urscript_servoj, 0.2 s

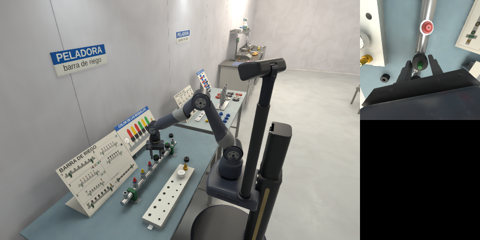R joints -16 38 83 0 59 -100, 516 135 109, 1 0 -100, 89 45 1, 44. Torso joints 505. Base. Camera -69 985 925, 38 -80 -47, -90 -43 -1
servoj([-0.2876, 0.6548, 1.4439, 0.0011, 1.0361, -1.7511])
rq_move(152)
set_torso([0.505])
set_base([0.000, 0.000, 0.0000])

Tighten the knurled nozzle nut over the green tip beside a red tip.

servoj([-0.2878, 0.6550, 1.4428, 0.0031, 1.0391, -2.0571])
